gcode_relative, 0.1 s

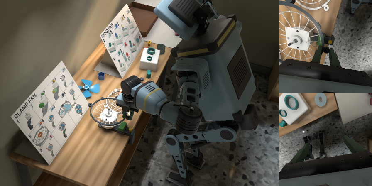R 291 -221 225, 0 0 -100, 0 -100 0, 110. L 261 499 124, 2 0 -100, -98 -18 -2, 24. Base. Camera -255 1462 1303, 32 -66 -68, -86 -50 8

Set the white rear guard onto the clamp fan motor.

T2 G91 G1 X0.2 Y0.1 Z0.7 A0.0 B0.2 C0.0 S35.4
